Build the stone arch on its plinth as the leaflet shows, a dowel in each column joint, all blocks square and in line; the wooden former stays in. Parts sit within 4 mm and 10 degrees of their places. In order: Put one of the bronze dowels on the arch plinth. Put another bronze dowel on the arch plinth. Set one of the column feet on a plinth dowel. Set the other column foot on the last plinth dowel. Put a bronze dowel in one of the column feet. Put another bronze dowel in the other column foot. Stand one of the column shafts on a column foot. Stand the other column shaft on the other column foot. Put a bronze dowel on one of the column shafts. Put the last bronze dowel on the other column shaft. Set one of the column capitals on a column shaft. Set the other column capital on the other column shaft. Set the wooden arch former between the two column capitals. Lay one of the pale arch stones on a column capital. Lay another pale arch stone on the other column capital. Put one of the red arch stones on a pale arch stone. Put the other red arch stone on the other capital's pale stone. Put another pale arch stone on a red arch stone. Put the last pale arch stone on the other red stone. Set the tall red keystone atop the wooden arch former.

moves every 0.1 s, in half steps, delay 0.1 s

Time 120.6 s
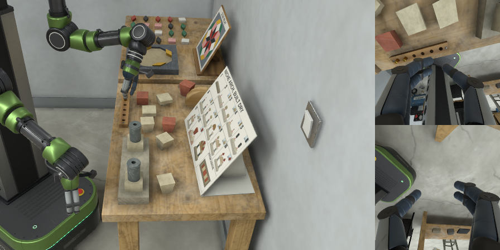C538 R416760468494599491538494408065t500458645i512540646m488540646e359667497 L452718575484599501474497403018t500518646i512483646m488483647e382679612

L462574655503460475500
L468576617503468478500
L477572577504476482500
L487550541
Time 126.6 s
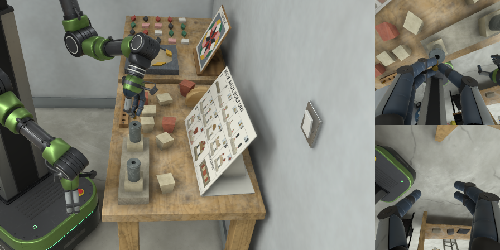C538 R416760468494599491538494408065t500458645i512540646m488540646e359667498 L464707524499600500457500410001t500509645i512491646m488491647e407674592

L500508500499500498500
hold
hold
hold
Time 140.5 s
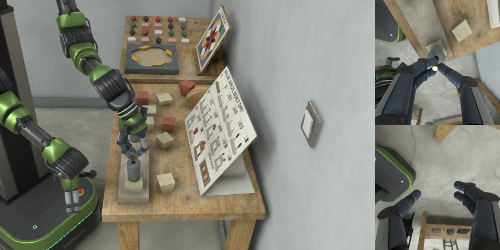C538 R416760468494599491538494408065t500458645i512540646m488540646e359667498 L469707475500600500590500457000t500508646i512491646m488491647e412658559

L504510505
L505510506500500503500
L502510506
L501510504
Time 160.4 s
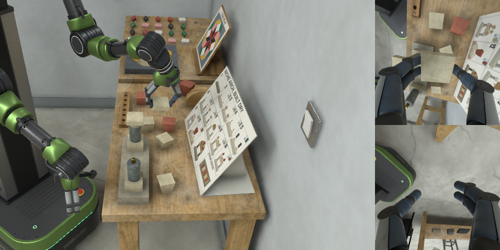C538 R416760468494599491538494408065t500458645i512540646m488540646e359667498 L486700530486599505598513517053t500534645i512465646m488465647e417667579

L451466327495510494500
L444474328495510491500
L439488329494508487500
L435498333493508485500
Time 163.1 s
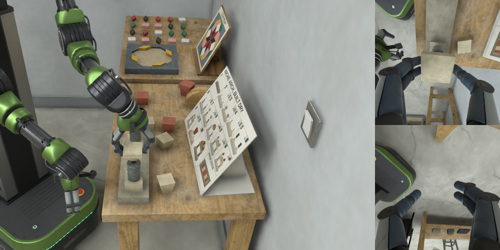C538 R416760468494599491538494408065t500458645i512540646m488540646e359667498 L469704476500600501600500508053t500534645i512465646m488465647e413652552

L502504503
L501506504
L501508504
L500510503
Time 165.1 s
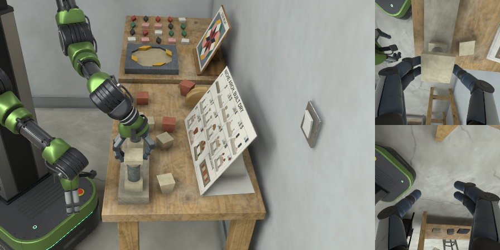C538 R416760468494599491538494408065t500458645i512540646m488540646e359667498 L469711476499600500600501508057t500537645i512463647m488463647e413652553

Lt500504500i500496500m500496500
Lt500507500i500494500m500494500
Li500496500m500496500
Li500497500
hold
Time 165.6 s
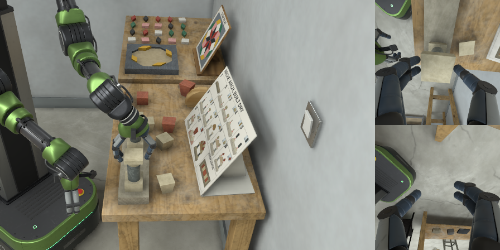C538 R416760468494599491538494408065t500458645i512540646m488540646e359667498 L469711476499600500600501508067t500542645i512458647m488458647e413652553

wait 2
L500480503
L501460507498498501500t500495500i500504500m500504500
L510434525502490506500i500505500m500505500
L522422551507480509500t500495500
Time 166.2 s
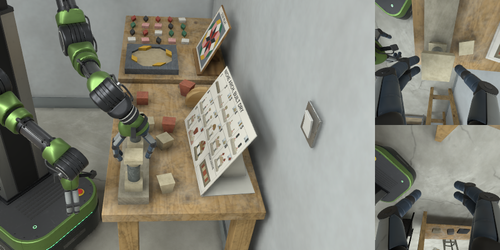C538 R416760468494599492538494408065t500458645i512540646m488540646e359667498 L469708477499600500600501508066t500542645i512458647m488459647e413652553

L542430592514468517500t500496500i500505500m500504500
L559450629517460522500t500496500m500503500
L570474656520454525500t500498500
L576490671520452522500t500495499i500504499m500504499
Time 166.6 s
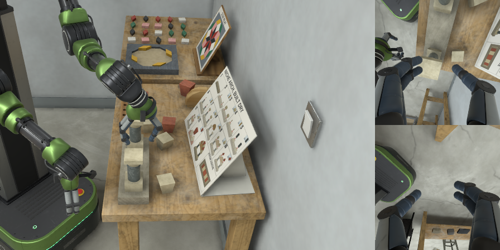C538 R416760468494599492538494408065t500458645i512540646m488540646e359667498 L475698490490599505597508524056t500537645i512464647m488463647e419653557

L577502676519452521500t500500501i500501500m500501500
L576508677518452519500t500501500
L574512678515454516500
L574516678514454514500t500501500
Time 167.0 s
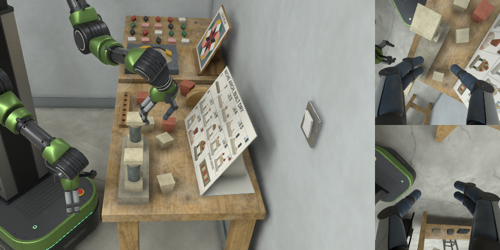C538 R416760468494599491538494408065t500458645i512540646m488540646e359667498 L487698516477597510586515549054t500536645i512465647m488465647e427655567

L573520680511456511500
L573520677509456508500
L571520678507456505500
L570520676504456502500
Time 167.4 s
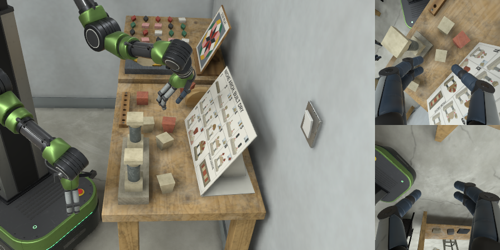C538 R416760468494599491538494408065t500458645i512540646m488540646e359667498 L497701540470595509573517566055t500537645i512465647m488465647e432657575

L569522678504456499500
L569522678503454495500
L570526676503454490500
L570528676503450485500
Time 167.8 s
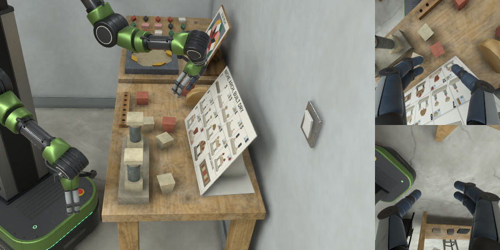C538 R416760468494599491538494408065t500458645i512540646m488540646e359667498 L509705570468595502552516584055t500537645i512465647m488465647e439657589

L572534672504446479500
L571544665508438471500
L568558648512428463500
L565570625515424458500
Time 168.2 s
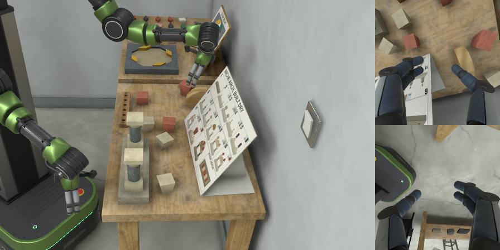C538 R416760468494599491538494408065t500458645i512540646m488540646e359667498 L521711596478598496527510596055t500537645i512465647m488465647e444656600

L548572587516436462500
L531564552512454470500
L514544524
hold
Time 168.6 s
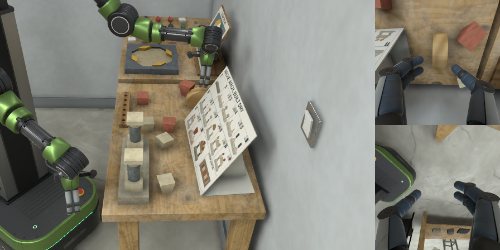C538 R416760468494599491538494408065t500458645i512540646m488540646e359667498 L529720609496600498498501600055t500537645i512465647m488465647e446655603

hold
hold
L497500500
hold
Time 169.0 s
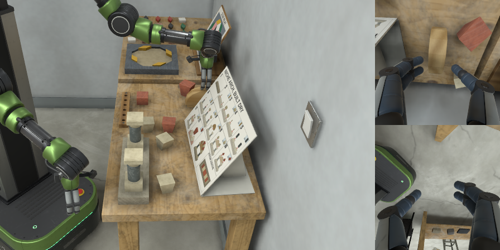C538 R416760468494599491538494408065t500458645i512540646m488540646e359667498 L530724610500600500493500600055t500537645i512465647m488465647e446655604

L497498500
hold
hold
L496498498
L495496497
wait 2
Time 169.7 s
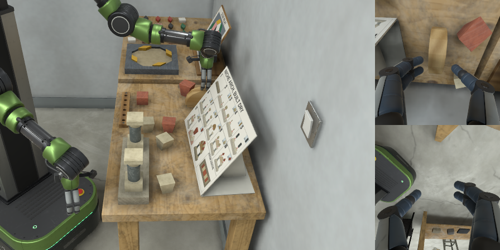C538 R416760468494599491538494408065t500458645i512540646m488540646e359667498 L530724610500600500493500600055t500537645i512465647m488465647e446655604

hold
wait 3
L497518500t500499500i500501500m500501500
L497536500t500493499i500505499m500505499
L499550498t500498500i500501500m500501500
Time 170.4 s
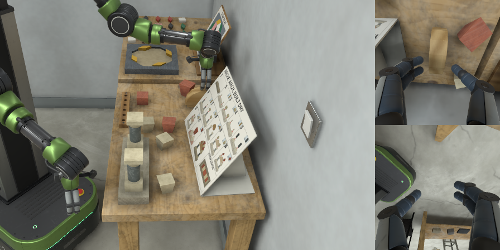C538 R416760468494599491538494408065t500458645i512540646m488540646e359667498 L530725610500600500493500600054t500536645i512465647m488465647e446655603

L497554500t500493499i500506499m500506499
L499548498t500500501i500500501m500500501
L497540500t500495500i500504500m500504500
L497526500t500502500i500499500m500499500
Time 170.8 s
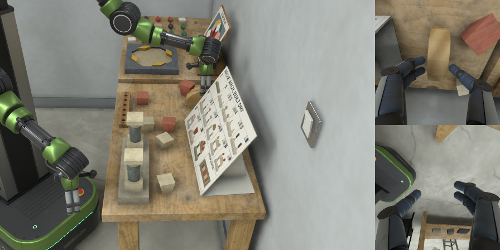C538 R416760468494599491538494408065t500458645i512540646m488540646e359667498 L530733610500600500493500600046t500531645i512469646m488469647e449652603

Lt500502500
Li500499500m500499500
Lt500496500i500504500m500504500
hold
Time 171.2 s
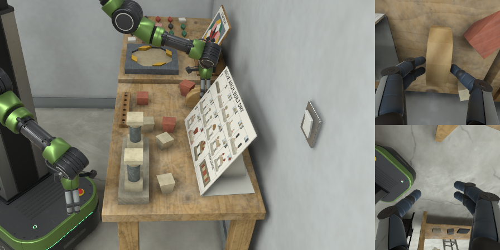C538 R416760468494599491538494408065t500458645i512540646m488540646e359667498 L530736610500600500493500600047t500533645i512469646m488468646e450651603

Lm500505500
Lt500495500i500504500m500505500
Lt500501500i500504500m500505500
Lt500501500i500504500m500499500
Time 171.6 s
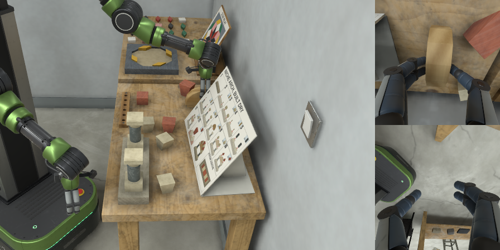C538 R416760468494599491538494408065t500458645i512540646m488540646e359667498 L530736610500600500493500600038t500528645i512473646m488473647e450651603

Lt500495499m500503499
Lt500487497i500506498m500507498
Lt500483495i500510497m500512497
hold
Li500512497m500513497
hold
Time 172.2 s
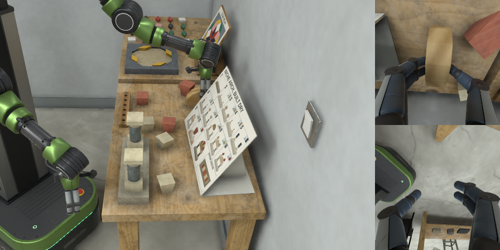C538 R416760468494599491538494408065t500458645i512540646m488540646e359667498 L530736610500600500493500600035t500526645i512474646m488474646e450651603

hold
L497480500
L494462499
L482432494505510506500
L464408483511522514500
L436388464521538527500
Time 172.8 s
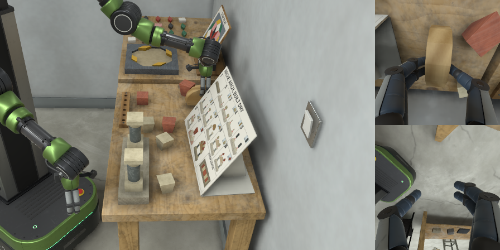C538 R416760468494599491538494408065t500458645i512540646m488540646e359667498 L529730610499600501495499600035t500526645i512474646m488474646e446655603

L411382445531550539500
L392386424537558547500
L386396407538562552500
L389408389533568548500
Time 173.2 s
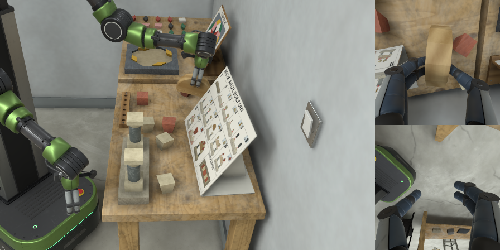C538 R416760468494599491538494408065t500458645i512540646m488540646e359667498 L516713602482597518522486597035t500526645i512474646m488474646e437661596

L397418372522570541500
L409426358512572531500
L416434348500570523500
L423438344491566515500
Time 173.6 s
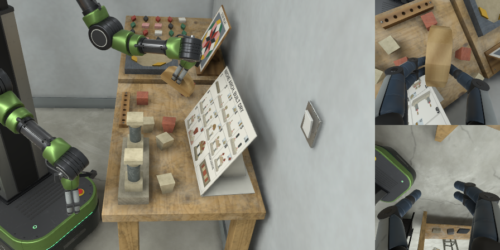C538 R416760468494599491538494408065t500458645i512540646m488540646e359667498 L503702586474589536554482582035t500526645i512474646m488474646e430663589

L426442342486562508500
L431444341480556503500
L431448338474550500500
L432450340470546498500
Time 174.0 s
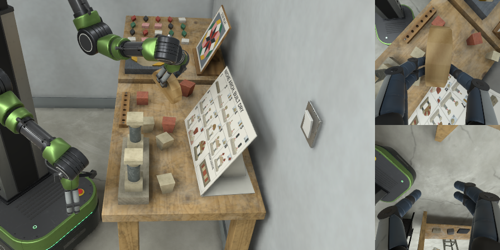C538 R416760468494599491538494408065t500458645i512540646m488540646e359667498 L492693562482590539579490560035t500526645i512474646m488474646e422665581

L431450338468542498500
L429452339466542496500
L429456339463542496500
L429464339462542494500
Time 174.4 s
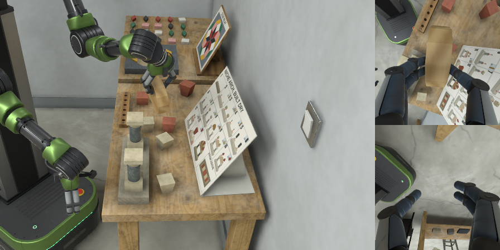C538 R416760468494599491538494408065t500458645i512540646m488540646e359667498 L481685533492596526592497538035t500526645i512474646m488474646e416664572

L429474342461542495500
L432494352463542496500
L440514372466538499500
L458534414476528499500
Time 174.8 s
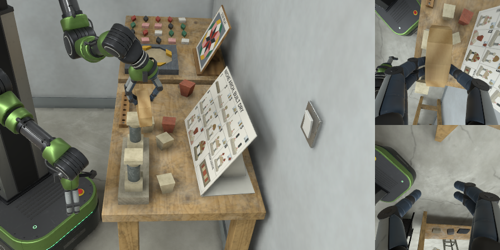C538 R416760468494599491538494408065t500458645i512540646m488540646e359667498 L471682509499600509599500517035t500526645i512474646m488474646e411663567

L476544453
L489538483
hold
L500508500497500500500
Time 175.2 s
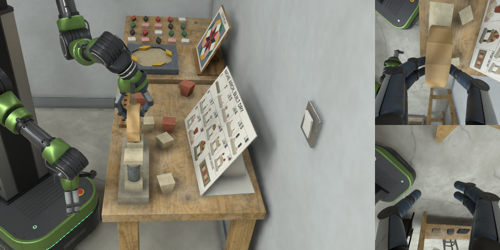C538 R416760468494599491538494408065t500458645i512540646m488540646e359667498 L467688500500600501600500507035t500526645i512474646m488474646e409664568

hold
hold
hold
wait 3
L501498504
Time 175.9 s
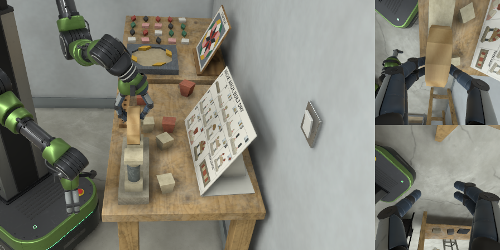C538 R416760468494599491538494408065t500458645i512540646m488540646e359667498 L467689500500600500600500507035t500526645i512474646m488474646e409665569

hold
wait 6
L497500502
L497502502498500501500
L497506502
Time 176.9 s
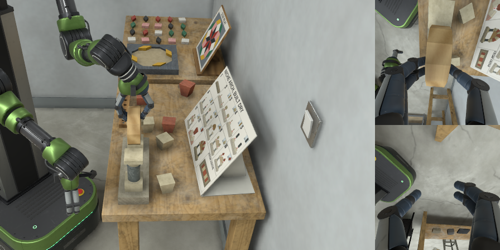C538 R416760468494599491538494408065t500458645i512540646m488540646e359667498 L467690500500600500600500507035t500526645i512474646m488474646e409665569

L497508502498500504500
L497508502
L497510502
L497510502
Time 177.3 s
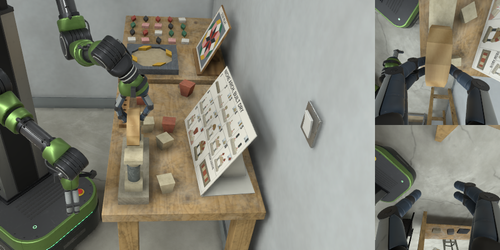C538 R416760468494599491538494408065t500458645i512540646m488540646e359667498 L467691500498600500600502507035t500526645i512474646m488474646e409665569

L497512502
L498512501
L498512501
L498512501
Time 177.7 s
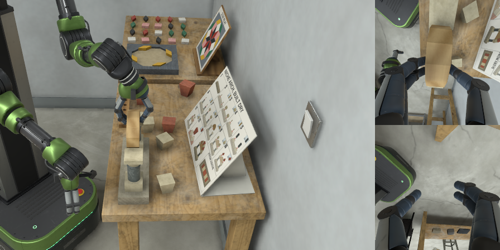C538 R416760468494599491538494408065t500458645i512540646m488540646e359667498 L467693500498600500600502507035t500526645i512474646m488474646e408665570

L500512503
L500508503
L500504503
hold
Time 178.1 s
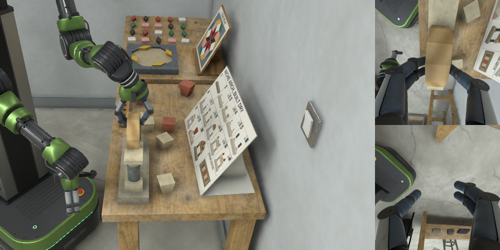C538 R416760468494599491538494408065t500458645i512540646m488540646e359667498 L467695500498600500600502507035t500526645i512474646m488474646e408666570

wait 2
L498500501t500490498i500510498m500510498
Lt500497499i500503499m500503499
Lt500501500i500499500m500499500
Lt500502500i500498500m500498500
Lt500503500i500497500m500497500
Lt500504500i500496500m500496500
Lt500507500i500494500m500494500
hold
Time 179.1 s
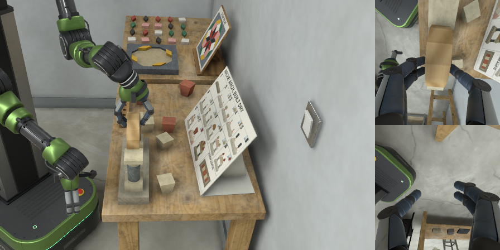C538 R416760468494599491538494408065t500458645i512540646m488540646e359667498 L467695500498600500600502507043t500530645i512470647m488470647e408666570

Li500497500
hold
hold
Lt500500501
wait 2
R481508508500502503500 L500482503
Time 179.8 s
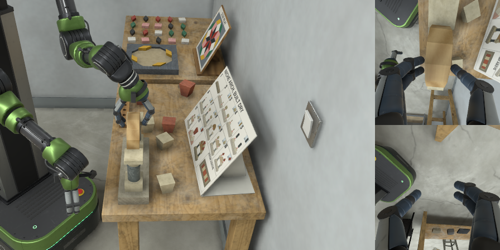C538 R416760468494599491538494408065t500458645i512540646m488540646e359667498 L467695500498600500600502507052t500535646i512466647m488466647e408666570

R460522517501502507500 L500462500t500504500i500496500m500496500
R425540531501504514500 L501436482497492500500t500507500i500493500m500493500
R398556542500506520500 L501422459496484498500m500494500
R376568549500508523500 L497420418490470500500
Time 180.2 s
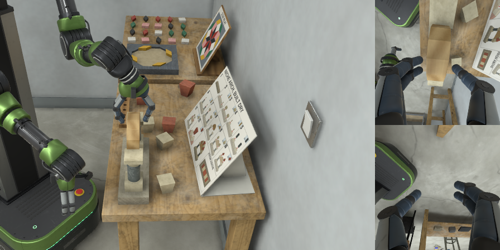C538 R408765471488599492537497407065t500458645i512540646m488540646e355670500 L467688498498600498599502510062t500540646i512461647m488461647e410664567

R367574554497510522500 L493428388488462504500
R364574554498510520500 L489444386487460506500
R368570553496508518500 L490458403489466506500
R388558545497506515500 L491474441492478503500
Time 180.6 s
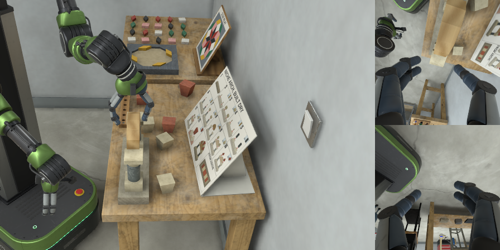C538 R390775478478597492533500405065t500458645i512540646m488540646e347673504 L466680483497600493596505527065t500542646i512460647m488460647e413655556

R414544537497504512500 L495484471
R447526524498504507500
hold
hold
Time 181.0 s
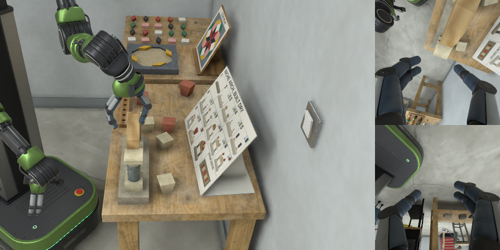C538 R377782483472596491530500405065t500458645i512540646m488540646e340676508 L465677478497599490594506534065t500542646i512460647m488460647e414650550

hold
hold
hold
L500498503 B501501500
